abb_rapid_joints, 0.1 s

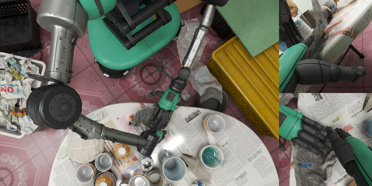R joints -61 134 44 86 110 -44 6, 510 -264 460, -62 -8 -78, 71 37 -60, 29, tips 55 104 75, 27 143 97, 4 153 102, -18 145 98, -40 123 85. L joints 52 6 -73 58 -67 7 94, 494 -174 347, 17 -40 -90, -40 81 -43, 96, tips 83 -9 103, 27 -143 97, 4 -153 102, -17 -144 99, -40 -123 85. Torso joints 36. Camera 495 -291 1375, -12 9 -99, 58 81 0
T_ROB_R: MoveAbsJ [-60.8,133.5,43.8,86.2,109.9,-44.4,6.5], vmax, fine, tool0;
T_ROB_R: g_MoveTo 29.3;
T_ROB_R: Set_thumb [55.1,103.9,74.6];
T_ROB_R: Set_index [26.6,143.3,96.5];
T_ROB_R: Set_middle [3.9,153.0,101.9];
T_ROB_R: Set_ring [-17.6,144.8,97.5];
T_ROB_R: Set_little [-39.7,123.1,85.1];
T_ROB_L: MoveAbsJ [51.7,5.9,-72.7,57.8,-67.3,7.2,93.5], vmax, fine, tool0;
T_ROB_L: g_MoveTo 96.0;
T_ROB_L: Set_thumb [83.0,-9.3,103.1];
T_ROB_L: Set_index [26.8,-143.4,96.7];
T_ROB_L: Set_middle [4.2,-153.0,102.4];
T_ROB_L: Set_ring [-17.2,-144.1,98.9];
T_ROB_L: Set_little [-39.8,-123.0,85.0];
Set_torso [36.0];

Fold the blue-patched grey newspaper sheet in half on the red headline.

T_ROB_R: MoveAbsJ [-60.4,133.4,43.8,86.5,109.8,-44.7,6.7], vmax, fine, tool0;
T_ROB_R: g_MoveTo 29.5;
T_ROB_R: Set_thumb [56.0,103.8,74.6];
T_ROB_R: Set_index [26.5,143.5,96.9];
T_ROB_R: Set_middle [3.7,153.4,101.6];
T_ROB_R: Set_ring [-17.9,144.1,97.9];
T_ROB_R: Set_little [-39.7,122.6,85.6];
T_ROB_L: MoveAbsJ [51.8,5.9,-72.9,57.7,-67.2,7.1,93.7], vmax, fine, tool0;
T_ROB_L: Set_thumb [83.1,-10.0,103.1];
T_ROB_L: Set_index [26.9,-143.3,96.8];
T_ROB_L: Set_middle [3.6,-153.6,101.8];
T_ROB_L: Set_ring [-17.2,-143.4,99.6];
T_ROB_L: Set_little [-39.7,-123.0,85.1];
